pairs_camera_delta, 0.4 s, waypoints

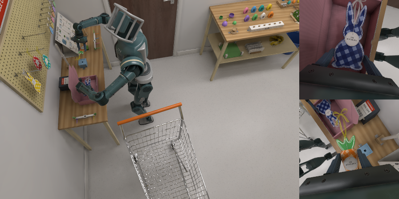R -618 -460 1813, -4 75 66, -98 -17 14, 49. L -565 -73 1814, 0 17 99, 99 -15 3, 87. Base. Camera 2412, -4 -49 -87

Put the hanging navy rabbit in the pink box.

R: position x=+0 y=+0 z=+0 grip=-6 | L: position x=+3 y=+34 z=+64 rotation rx=+0.0 ry=-0.3 rz=+0.1 grip=-6 | base forward=+0 left=+0 turn_left=+0.0
